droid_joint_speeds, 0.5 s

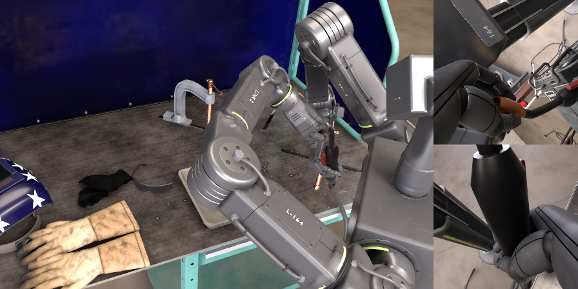R joints 140 3 135 136 -146 -58 -111, 180 -307 1120, -79 4 -62, 43 74 -51, 0, tips 13 33 102, 20 45 104, 6 47 104, -8 37 46, -18 35 43. L joints 116 -2 -89 87 -15 77 4, 247 -198 1320, -45 -77 -44, 62 -63 47, 13, tips 13 -27 105, 20 -53 105, 5 -52 105, -9 -35 47, -18 -35 43. Torso joints 843. Camera 180 677 1913, 26 -74 -62, -93 -37 5

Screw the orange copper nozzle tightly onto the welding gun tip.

[0.00, 0.00, 0.00, 0.00, 0.00, -0.01, 0.00, 1.00, 0.000, 0.000, 0.000, 0.000, 0.000, 0.000, 0.000, 0.000, 0.000, 0.000, 0.000, 0.000, 0.000, 0.000, 0.000, 0.29, 0.19, 0.05, 0.52, -0.79, -0.50, -0.74, 1.00, 0.000, 0.000, 0.000, 0.000, 0.000, 0.000, 0.000, 0.000, 0.000, 0.000, 0.000, 0.000, 0.000, 0.000, 0.000, -0.001]
